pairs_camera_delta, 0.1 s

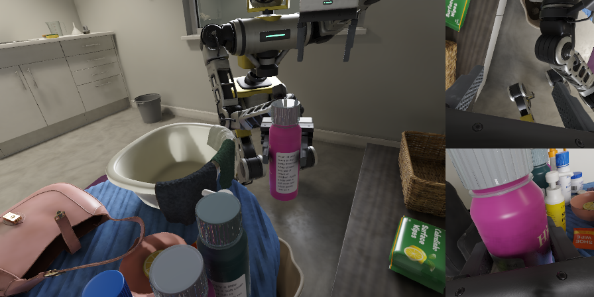R 119 18 466, -26 58 -77, -96 -5 28, 58. L 233 -216 558, 8 87 49, -90 -15 42, 89. Camera 980, -8 -87 -49

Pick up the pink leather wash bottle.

R: position x=+40 y=-19 z=+42 rotation rx=-1.7 ry=-10.0 rz=-5.5 grip=-8 | L: position x=-17 y=+9 z=-6 rotation rx=+0.1 ry=+0.9 rz=+0.5 grip=-2
